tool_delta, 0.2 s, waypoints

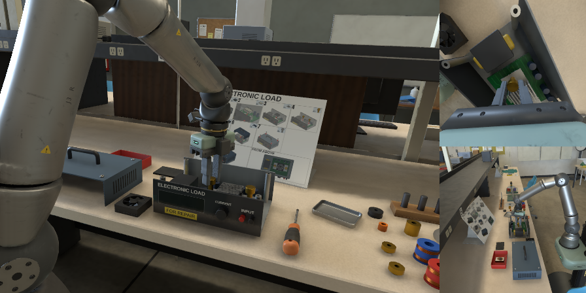R -5 304 684, 0 100 0, 72 0 70, 24. Base. Camera 388, 2 30 95, 100 -6 0

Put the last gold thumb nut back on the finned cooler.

R500500500500500559476 B500500500
